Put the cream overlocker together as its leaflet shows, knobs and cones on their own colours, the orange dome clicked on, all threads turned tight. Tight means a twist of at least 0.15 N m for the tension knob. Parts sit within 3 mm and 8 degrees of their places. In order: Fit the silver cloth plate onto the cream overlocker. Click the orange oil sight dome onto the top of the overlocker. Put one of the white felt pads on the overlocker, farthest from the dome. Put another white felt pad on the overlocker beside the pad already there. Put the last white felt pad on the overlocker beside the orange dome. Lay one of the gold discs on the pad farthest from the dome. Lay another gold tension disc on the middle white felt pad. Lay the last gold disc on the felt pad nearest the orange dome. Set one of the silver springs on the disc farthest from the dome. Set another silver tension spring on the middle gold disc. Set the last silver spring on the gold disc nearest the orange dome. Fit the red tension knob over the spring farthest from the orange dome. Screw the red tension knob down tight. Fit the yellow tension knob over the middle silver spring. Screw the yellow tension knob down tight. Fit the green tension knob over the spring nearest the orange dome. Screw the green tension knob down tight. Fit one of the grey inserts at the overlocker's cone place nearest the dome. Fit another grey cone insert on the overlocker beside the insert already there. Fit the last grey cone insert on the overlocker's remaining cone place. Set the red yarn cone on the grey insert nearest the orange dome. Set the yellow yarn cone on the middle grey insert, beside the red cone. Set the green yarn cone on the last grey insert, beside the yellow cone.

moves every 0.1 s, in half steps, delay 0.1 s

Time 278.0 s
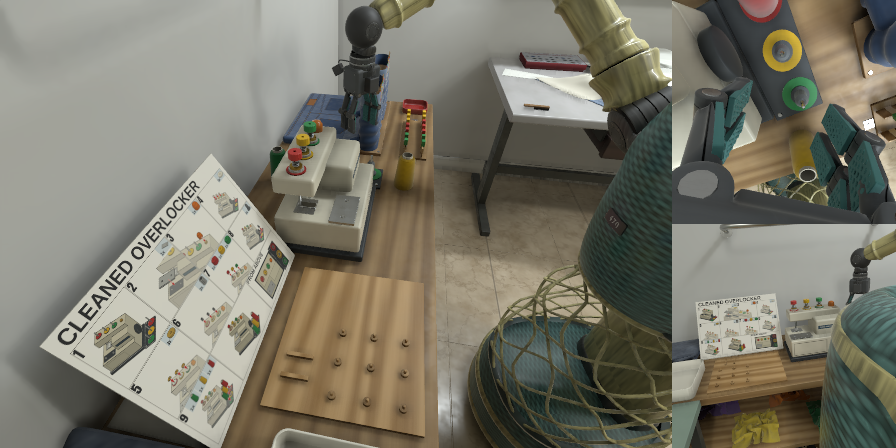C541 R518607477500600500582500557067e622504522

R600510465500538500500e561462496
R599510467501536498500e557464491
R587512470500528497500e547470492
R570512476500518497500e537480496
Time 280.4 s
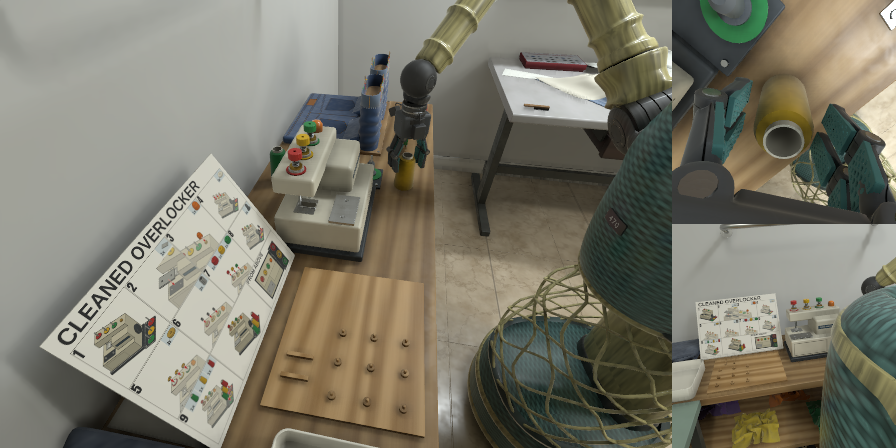C541 R547632468500600500596500528067e625500520

hold
hold
R500496500
R500482500
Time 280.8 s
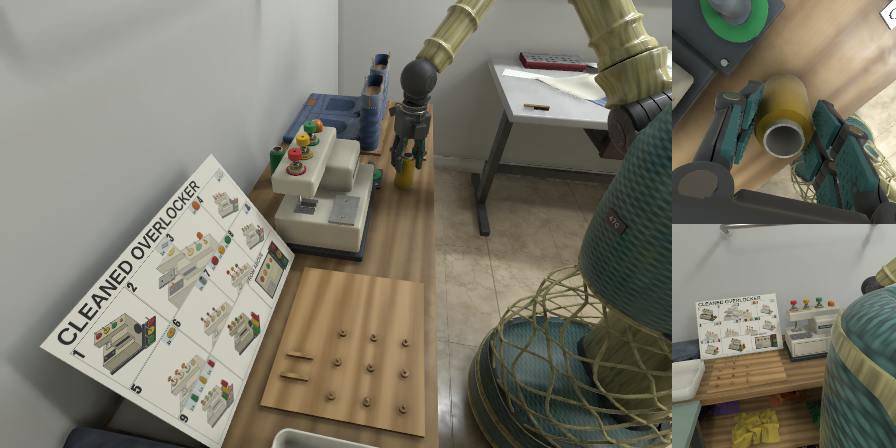C541 R547632468500600500596500528048e626500520

R497460500
R492434501e533488506
R478418507e534490507
R453420518500502500500e515496503
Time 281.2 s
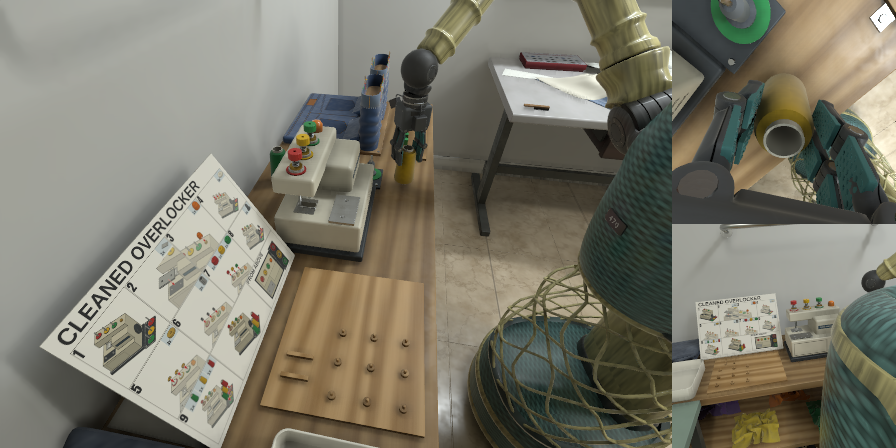C541 R546622468500600500596500528048e632498521

R427432527e490502498
R407456535e463512494
R398476538502502501500e445520491
R395492541502502501500e436526487
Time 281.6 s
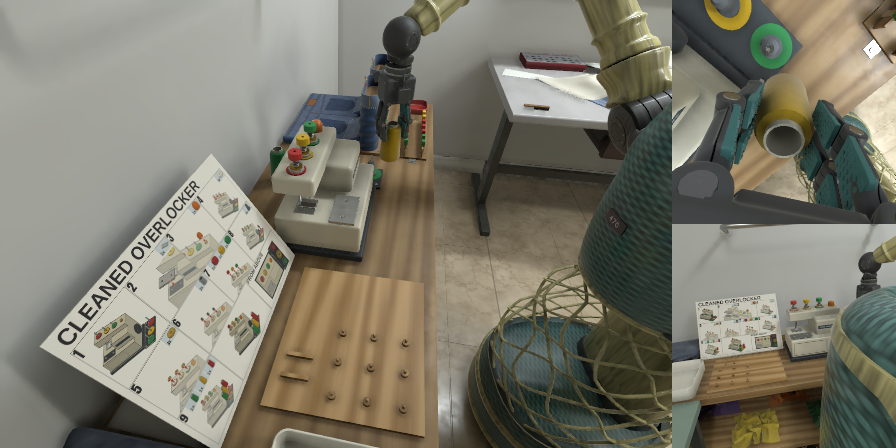C541 R529609475501600499596499527048e625500520

R395500541e434530486
R403504537e437532485
R418504530500502503500e446528487
R446510521e462520491
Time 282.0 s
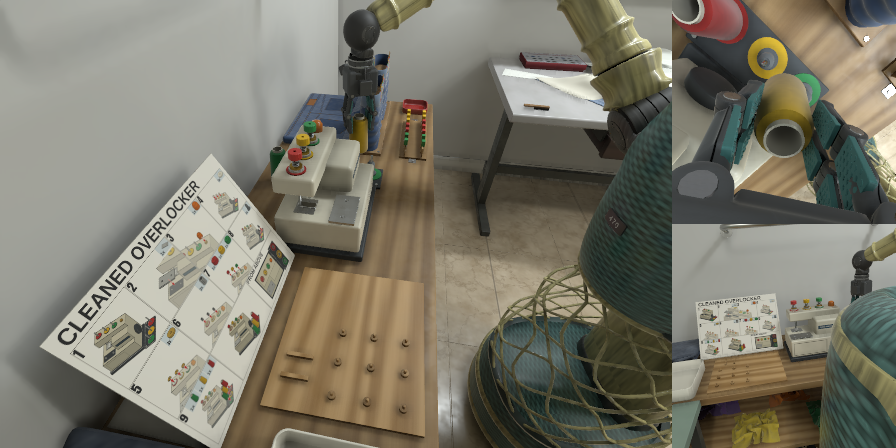C541 R508609483501600499596499527048e612507517

R473514510e476512496
R490510503e488506499
hold
hold
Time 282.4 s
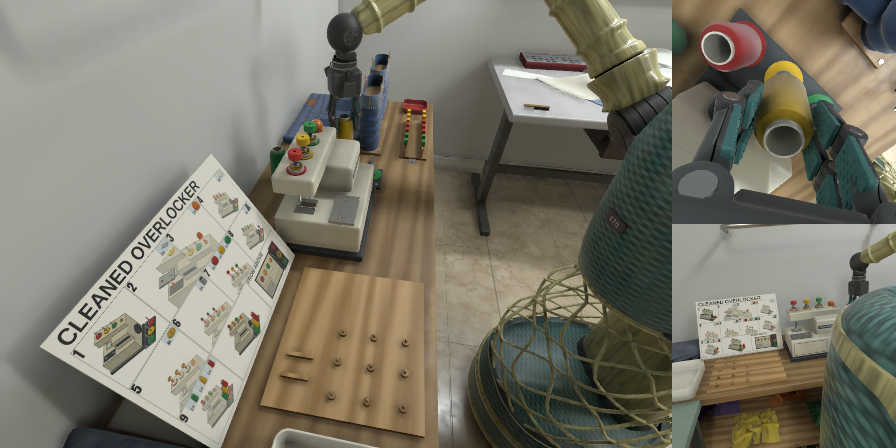C541 R502611485500600500597500526048e609508516

hold
R503502500
R503506500
R501508498
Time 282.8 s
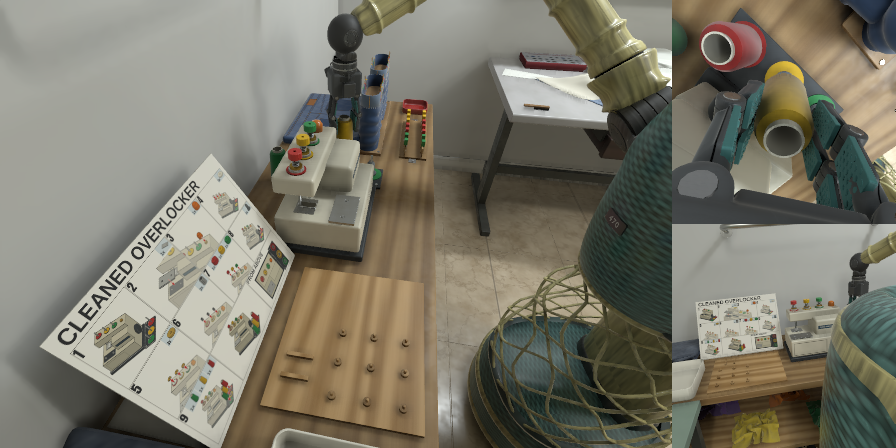C541 R502612485500600500597500526048e609508517

R500510500
R500518500
R501526498
R501536498
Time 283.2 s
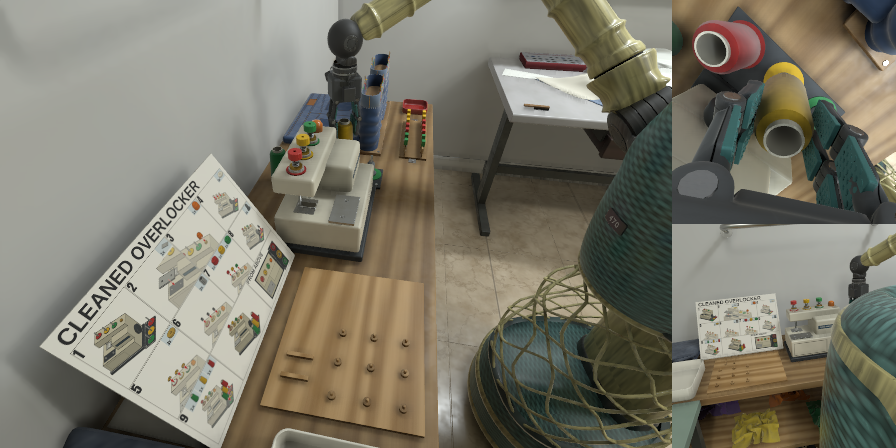C541 R502616485500600500597500526048e608509516

R501542498e485518504
R500542500e485518504
R500536500e486514502
R501528498e489510502
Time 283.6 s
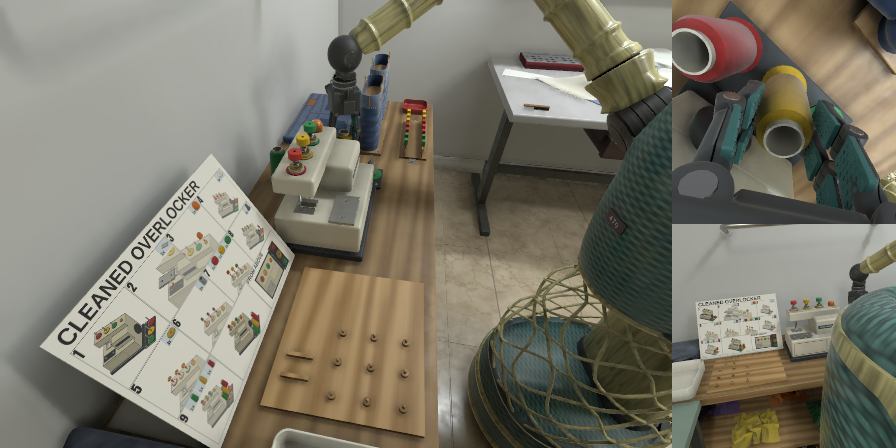C541 R502625485500600500597500526048e605513517

R501518498e493508500
R501508498e496504499
Re497502500
hold
